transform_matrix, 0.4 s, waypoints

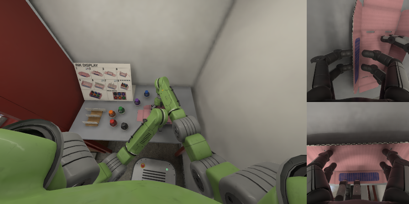R 487 8 20, -26 -3 -97, 11 -99 0, 116, tips 19 -66 147, 18 65 147, -18 65 147, -18 -65 147. L 397 21 26, 29 3 -96, 95 11 29, 17, tips 18 15 130, 18 -18 131, -18 -18 131, -18 15 130. Base. Camera 97 9 718, 56 7 -82, 13 -99 0
right matrix: 0.960 0.108 -0.258 0.487 0.104 -0.994 -0.031 0.008 -0.260 0.003 -0.966 0.020; gripper: 0.116; thumb: 0.019 -0.066 0.147; index: 0.018 0.065 0.147; middle: -0.018 0.065 0.147; ring: -0.018 -0.065 0.147
left matrix: -0.112 0.950 0.291 0.397 0.994 0.109 0.029 0.021 -0.004 0.293 -0.956 0.026; gripper: 0.017; thumb: 0.018 0.015 0.130; index: 0.018 -0.018 0.131; middle: -0.018 -0.018 0.131; ring: -0.018 0.015 0.130
base: 0.000 0.000 0.000

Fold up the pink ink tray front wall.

right matrix: 0.951 0.104 -0.291 0.483 0.098 -0.995 -0.035 0.006 -0.293 0.005 -0.956 0.008; gripper: 0.100; thumb: 0.019 -0.064 0.148; index: 0.018 0.058 0.149; middle: -0.018 0.065 0.146; ring: -0.018 -0.064 0.146
left matrix: -0.112 0.895 0.432 0.431 0.994 0.102 0.048 0.023 -0.001 0.435 -0.900 0.032; gripper: 0.011; index: 0.018 -0.011 0.130; middle: -0.018 -0.011 0.130; ring: -0.018 0.016 0.131
